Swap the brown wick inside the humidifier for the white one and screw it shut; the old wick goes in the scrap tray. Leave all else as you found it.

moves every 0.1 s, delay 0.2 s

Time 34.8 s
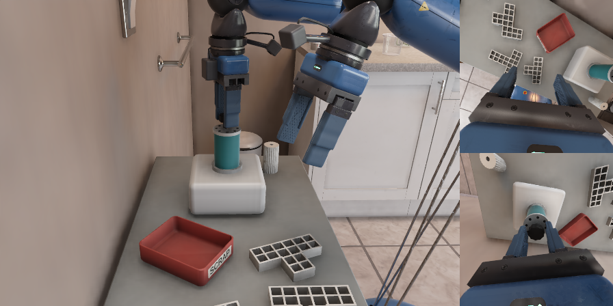C525 R497563427500600500525500403038e572503456 L522555375466593490472500596076e617527373

R501500500500554500500
R500499500499554500500
R500500500499554500500
R500500500500554500500
R500500500500554500500
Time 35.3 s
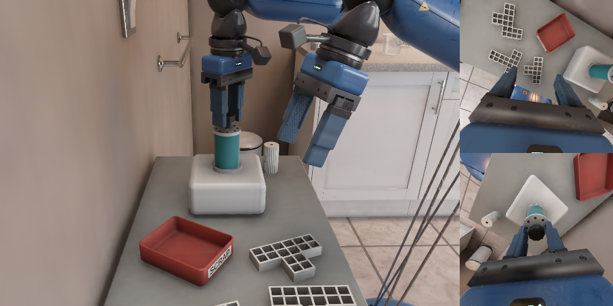C525 R497563427500600500429500430038e572503455 L522555375466593490472500596076e617527373

R500500500500555500500
R500500500500555500500
R500499500500554500500
R500499500500554500500
R500500500500551500462
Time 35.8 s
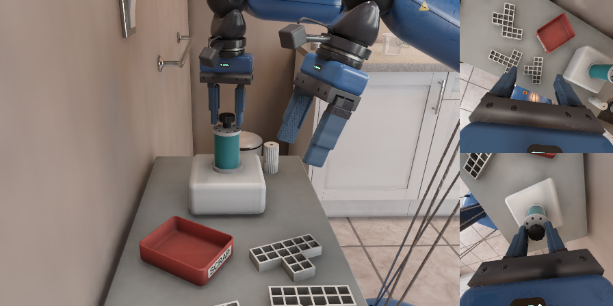C525 R497563427500600500407500536038e572503455 L522555375466593490472500596076e617527373

R500500500500533500500
R500500500500514500500
hold
R501499500500501501500
hold
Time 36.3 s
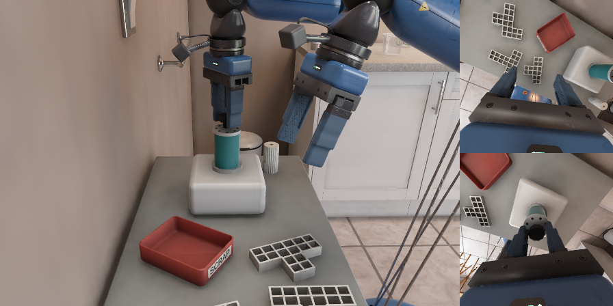C525 R497563427500600500445500584037e571502455 L522555375466593490472500596076e617527373

R501499500500500500500
hold
hold
hold
R501499500500477500500
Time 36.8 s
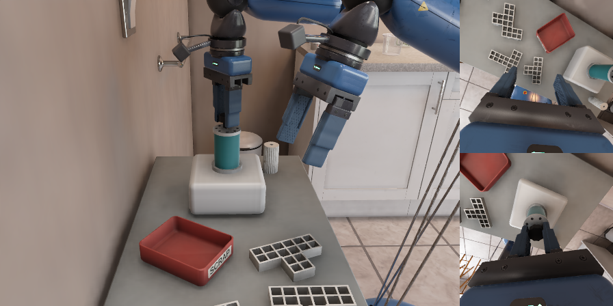C525 R497563427500600500446500584028e572503455 L522555375466593490472500596076e617527373

R501499500500454500500
R501499500500446500500
R501499500500445500500
R500499500500446500500
R500499500500446500500
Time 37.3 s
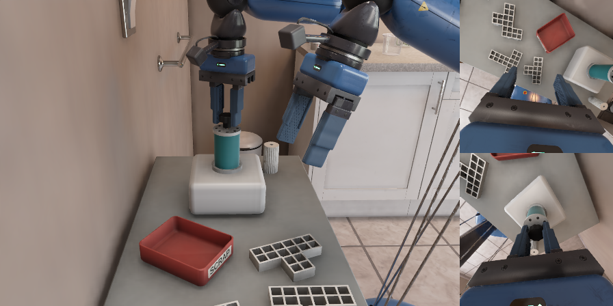C525 R497563427500600500403500523028e572503455 L522555375466593490472500596076e617527373

R500499500500446500500
R500499500500446500500
R500499500500446500500
R500499500500446500500
R500499500500445501500
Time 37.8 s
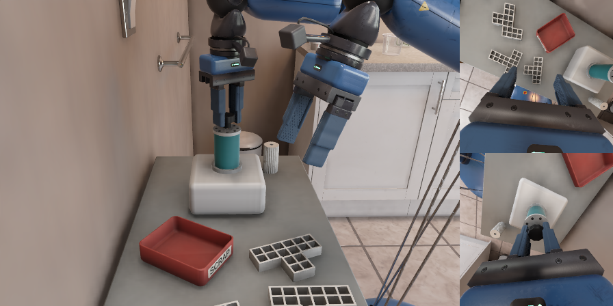C525 R497563427500600500423500436028e572503455 L522555375466593490472500596076e617527373

R500499500500445501500
R500499500500446500500
R500499500500446500500
R500499500500445500500
R500499500500446500500
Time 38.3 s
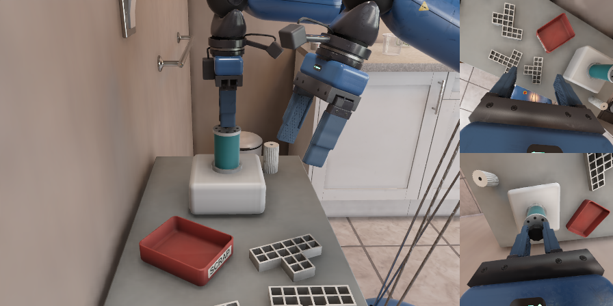C525 R497563427500600500527500404028e572503456 L522555375466593490472500596076e617527373

R500499500500446500500
R500499500500445500500
R500499500500446500500
R500499500500446500500
R500499499500446500500
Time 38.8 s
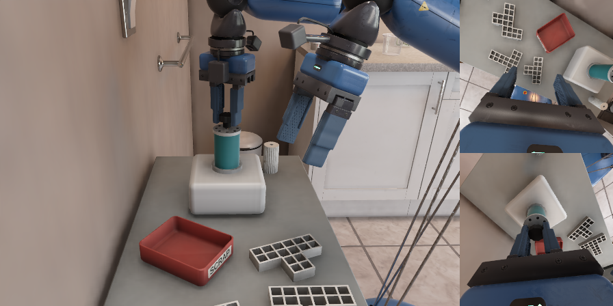C525 R497563427500600500594500465028e572503455 L522555375466593490472500596076e617527373

R500499499500446500500
R500499499500446500500
R500499500500445500500
R501499500500445500500
R501499500500446500500
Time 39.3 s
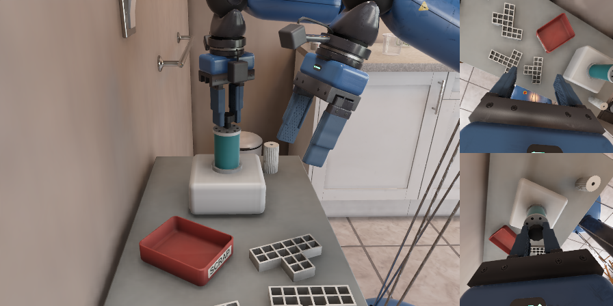C525 R497563427500600500577500563028e572503455 L522555375466593490472500596076e617527373

R501499500500446500500
R500499500500449500500
R500498500500467500500
R500497500500486500500
R501498500500495500500
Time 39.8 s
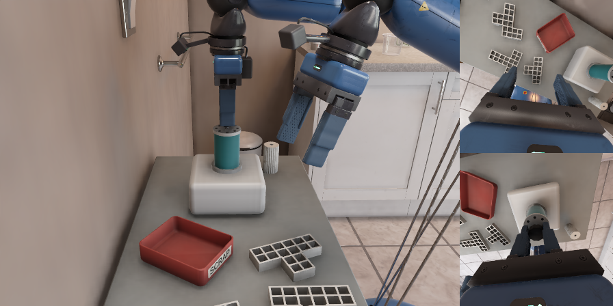C525 R497563427500600500491500600028e572503455 L522555375466593490472500596076e617527373

hold
R500500500
hold
R500498500 L500500501
R500492501 L497501507500503501500
R501486503500501500500 L493502516499506502500
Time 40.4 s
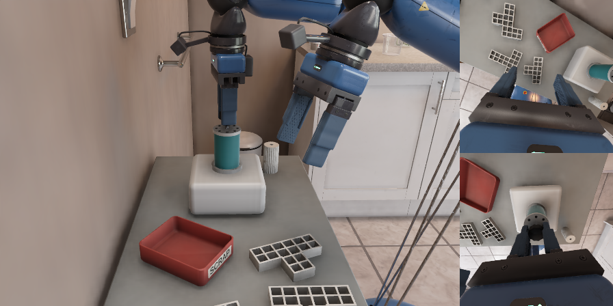C525 R497562427500600500483500599028e572503455 L522555375466593490472500596076e617527373

R502482513500503502500 L487503530499509503500
R503481524500506503500 L481504542499512504500
R505488538500509504500 L478505549499514505500
R505495549500511506500 L477506551500514506500
R506500554501512507500 L478506552500513506500
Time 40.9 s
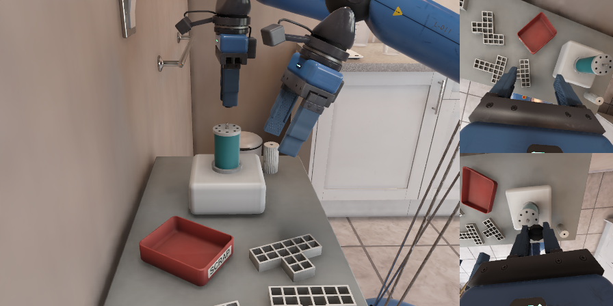C525 R498554434496600500490500599028e575506458 L516557390460591495488500599076e613528371

R507501555502513506500 L478505552500512506500
R507502555502514506500 L478505550501511506500
R506502554503515506500 L480505545501510505500
R506502553503514506500 L486504532501507503500
R506502554502514507500 L492502519501504502500
